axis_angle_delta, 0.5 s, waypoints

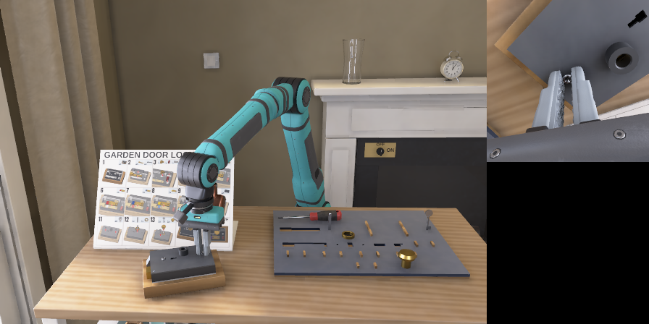R 758 -334 76, 0 0 -100, -20 -98 0, 10. Camera 1788 -126 681, -94 -9 -33, -8 100 -3

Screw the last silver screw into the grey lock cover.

position: 0.0 0.0 0.0; rotation: 0.00 0.00 1.00 52.9; gripper: 2.5
